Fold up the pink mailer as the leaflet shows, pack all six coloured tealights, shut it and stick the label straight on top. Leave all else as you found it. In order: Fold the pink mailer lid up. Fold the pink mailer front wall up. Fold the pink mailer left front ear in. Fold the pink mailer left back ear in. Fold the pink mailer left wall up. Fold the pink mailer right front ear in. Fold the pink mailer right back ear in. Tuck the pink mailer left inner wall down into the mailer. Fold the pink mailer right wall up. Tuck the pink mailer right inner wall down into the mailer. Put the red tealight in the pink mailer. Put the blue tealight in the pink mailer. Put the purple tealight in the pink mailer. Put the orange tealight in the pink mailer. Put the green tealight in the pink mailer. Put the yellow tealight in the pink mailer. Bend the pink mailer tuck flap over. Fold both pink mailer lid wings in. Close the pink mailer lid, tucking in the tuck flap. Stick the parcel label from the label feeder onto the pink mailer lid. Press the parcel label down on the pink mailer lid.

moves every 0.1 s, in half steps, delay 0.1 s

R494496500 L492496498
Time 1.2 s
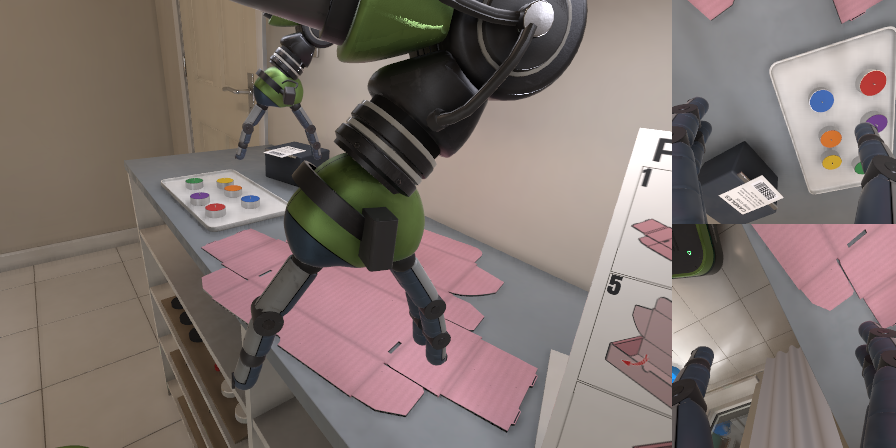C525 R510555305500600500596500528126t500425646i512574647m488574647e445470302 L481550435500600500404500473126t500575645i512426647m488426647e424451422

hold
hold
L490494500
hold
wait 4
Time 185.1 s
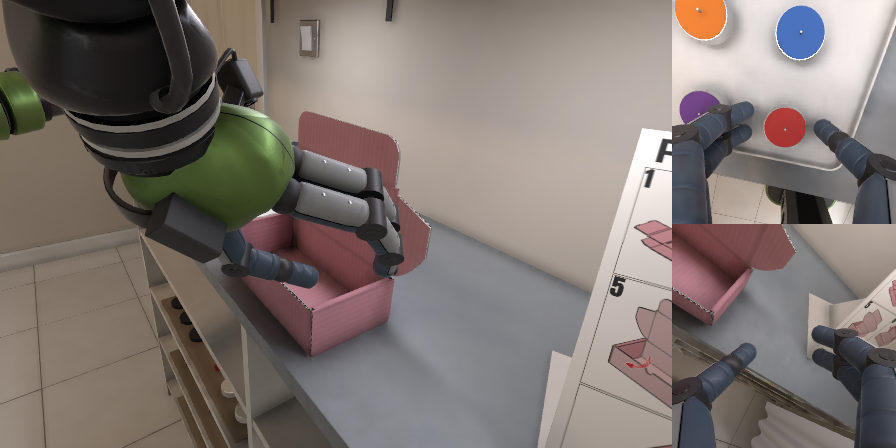C525 R508536308563566540577445469050t500466645i512533647m488533646e416514237 L452574420514598516572501431053t500535645i512466646m488464646e383518352

Li500505500
Lt500495500
Lt500495500i500505500m500505500
Li500504500
Lt500496500i500504500
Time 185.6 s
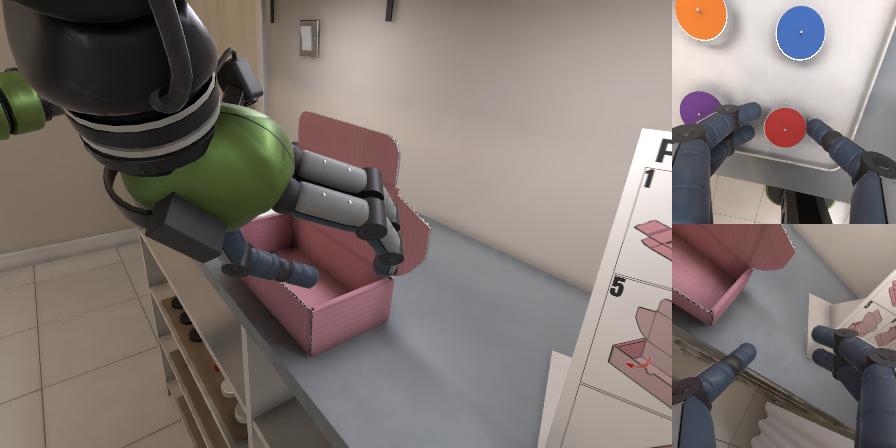C525 R508536308563566540577445469050t500466645i512533647m488533646e416514237 L452574420514598516572501430042t500528645i512473646m488466646e383518352

Lt500496500i500504500m500504500
Lt500496500i500504500m500504500
Lt500501500i500499500
Li500499500m500504500
Lm500504501
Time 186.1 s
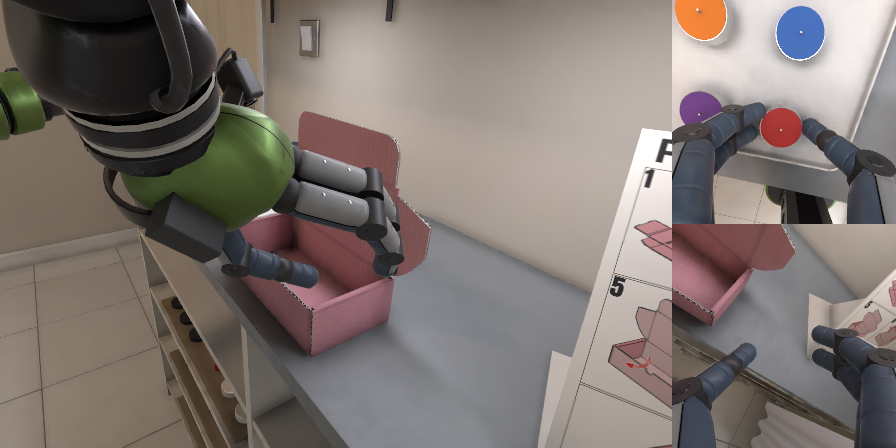C525 R508536308563566540577445469050t500466645i512533647m488533646e416514237 L452574420514598516572501430035t500524645i512476647m488469646e383518352

hold
Lt500498500i500502500m500501500
Lt500494499i500504499m500503499
Lt500491498i500507499m500506499
Li500507498
Lt500493498i500509498m500506499
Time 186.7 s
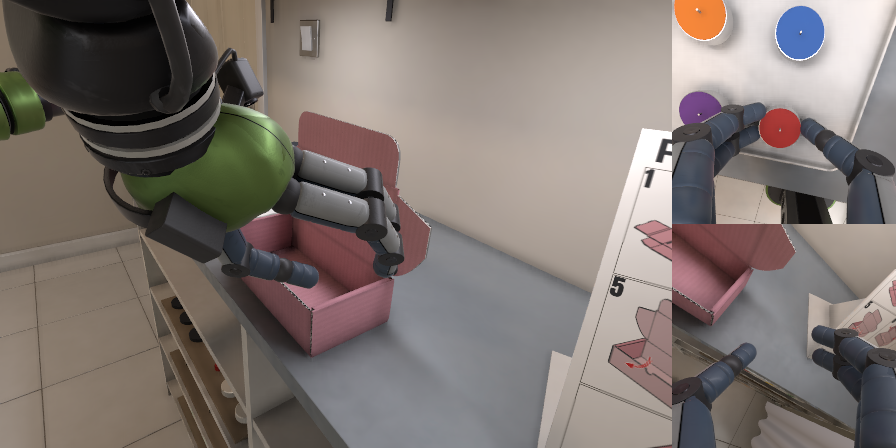C525 R508537308563566540577445469050t500466645i512533647m488533646e416514237 L452574420514598515572501430031t500522645i512476647m488472646e383518352

Lt500493498
Li500509498
Lm500504500
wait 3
L497490498
L497468498
L498436499
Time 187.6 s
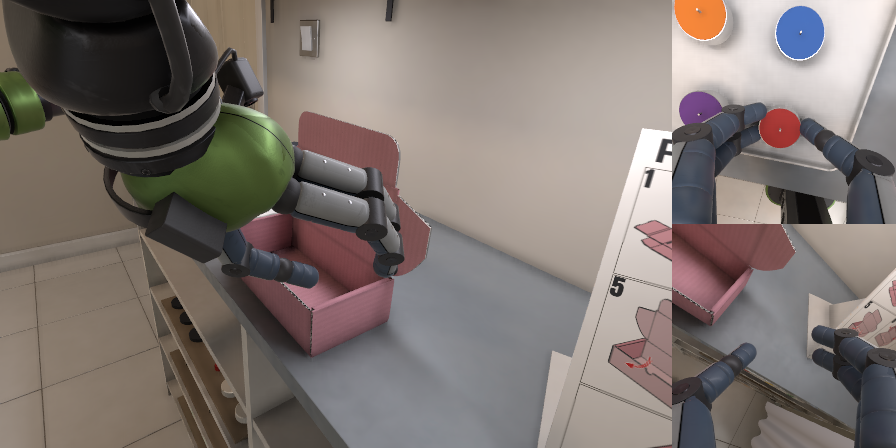C525 R508536308563566540577445469050t500466645i512533647m488533646e416514237 L452574420514598515572500430031t500522645i512476647m488473646e383518352

L498404499
L500404497
L500432497
hold
L498488499
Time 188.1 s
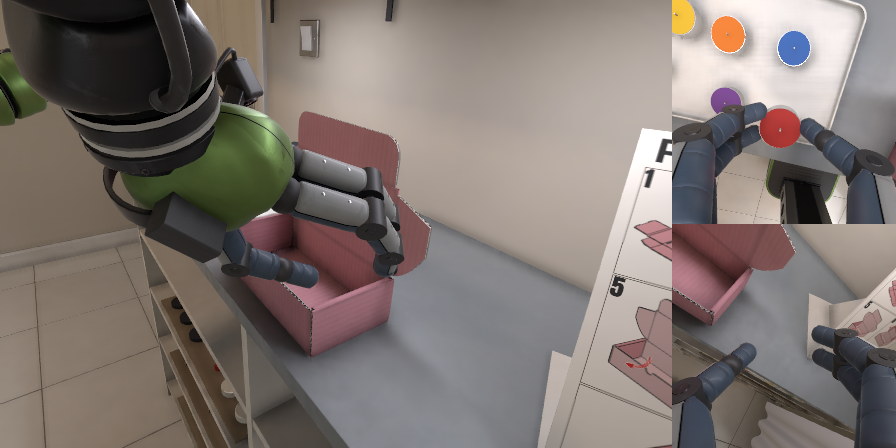C525 R508536308563566540577445469050t500466645i512533647m488533646e416514237 L452560420515598515572500430030t500522645i512476647m488473646e383518353

hold
hold
hold
L518494461502504497500
L537488422504508495500
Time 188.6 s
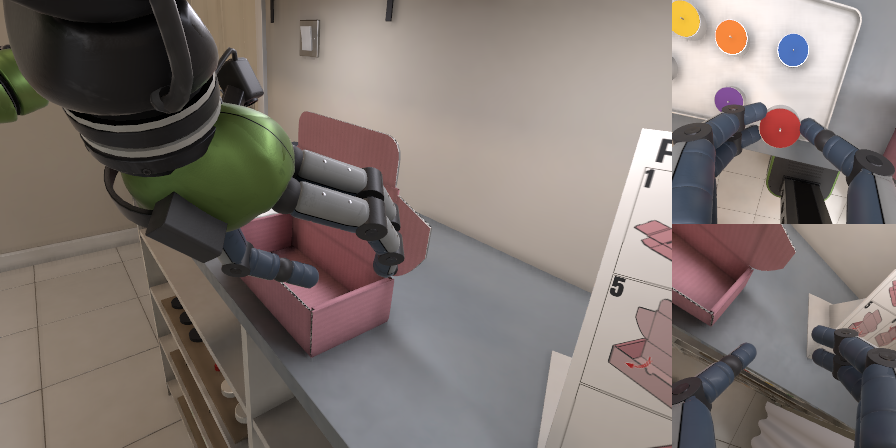C525 R508536308563566540577445469050t500466645i512533647m488533646e416514237 L452558420514598515572500430030t500522645i512476647m488473646e383518353

L554484390505510494500
L558482378505512494500
L560482375506512492500
L560482375506512492500
L559484374506512492500
